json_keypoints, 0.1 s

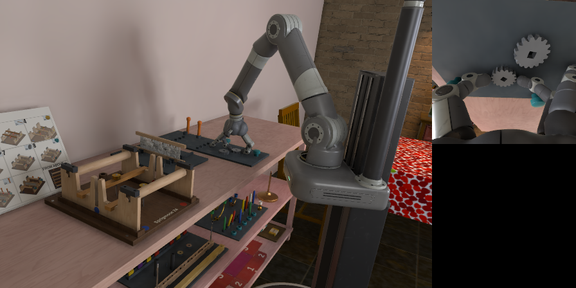R 332 -448 16, -11 -24 -97, 89 -45 1, 50, tips 0 -38 159, 30 124 157, 0 36 161, -30 125 157. Base. Camera 374 1137 543, 4 -95 -30, -99 -7 9
{"arm": {"points": [345.8, -419.3, 132.0, 301.1, -432.1, 16.0, 363.9, -463.5, 16.5], "thumb": [0.0, -37.7, 158.6], "index": [30.3, 124.4, 157.3], "middle": [0.0, 35.8, 161.1], "ring": [-30.3, 124.5, 156.9]}, "base": [0.0, 0.0, 0.000]}

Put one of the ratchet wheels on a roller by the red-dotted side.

{"arm": {"points": [347.3, -419.4, 128.1, 310.8, -436.6, 12.3, 355.3, -458.9, 12.3], "thumb": [0.0, -33.2, 157.7], "index": [30.3, 124.4, 156.3], "middle": [0.0, 30.8, 160.2], "ring": [-30.3, 124.5, 156.5]}, "base": [0.1, 0.0, 0.000]}
